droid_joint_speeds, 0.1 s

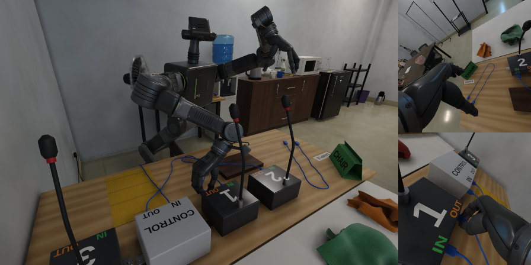R joints 112 58 -129 97 -107 97 -24, 441 -470 808, 6 -7 -100, -43 -90 4, 8, tips 15 37 124, 18 62 126, 4 58 125, -13 54 121, -28 55 109. L joints 116 7 -63 82 67 -111 66, 504 -25 1174, 0 0 -100, -100 0 0, 96, tips 15 12 123, 21 -106 124, 4 -106 125, -13 -107 122, -28 -104 102. Torso joints 220. Base. Camera 737 -928 1269, -53 74 -40, 81 58 0

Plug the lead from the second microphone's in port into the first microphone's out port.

[0.00, -0.01, 0.01, -0.02, 0.01, 0.00, -0.02, 0.82, -0.016, -0.151, 0.040, -0.002, 0.097, 0.019, -0.002, 0.062, 0.010, -0.003, 0.053, -0.001, 0.001, 0.041, -0.003, 0.00, -0.01, 0.00, -0.01, 0.00, 0.00, 0.00, 0.00, 0.000, 0.000, 0.000, 0.000, 0.000, 0.000, 0.000, 0.000, 0.000, 0.000, 0.000, 0.000, 0.000, 0.000, 0.000, 0.000, -0.003, 0.002, 0.00]
